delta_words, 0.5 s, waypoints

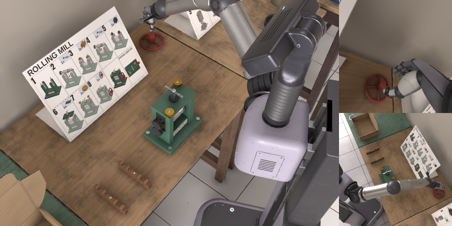R -79 1108 1249, -11 99 5, -34 -9 93, 44, tips 12 11 105, 18 68 105, 3 68 105, -11 68 103. Base. Camera 1241, 0 81 59, 100 0 0

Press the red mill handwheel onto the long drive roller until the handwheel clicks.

R right 13 down 40 away 38 tipnear 2 ccw 8 tipright 7 close 1t500500500i500500500m500500500r500500500 B500500500
